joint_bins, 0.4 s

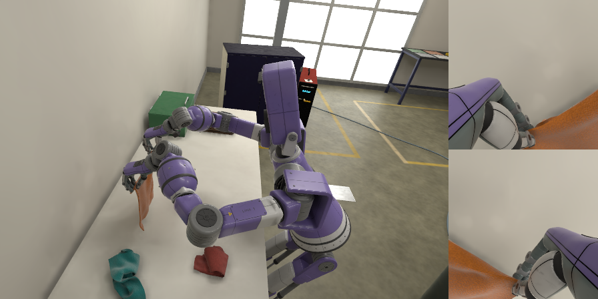R joints 107 40 -62 98 48 -83 51, 634 -152 280, 17 0 -99, 99 0 17, 1, tips 16 35 125, 22 51 126, 9 51 126, -13 47 122. L joints 116 32 -76 95 50 -81 62, 633 79 280, 17 0 -99, -99 0 -17, 0, tips 16 -34 125, 22 -49 125, 8 -50 126, -13 -47 121. Torso joints 419. Base. Camera 318 872 991, -1 -84 -54, -99 -5 9

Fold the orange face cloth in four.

116 133 126 136 126 130 132 0 128 128 128 128 128 128 128 128 128 128 128 128 120 130 120 136 125 130 137 0 128 128 128 128 128 128 128 128 128 128 128 128 129 128 128 128
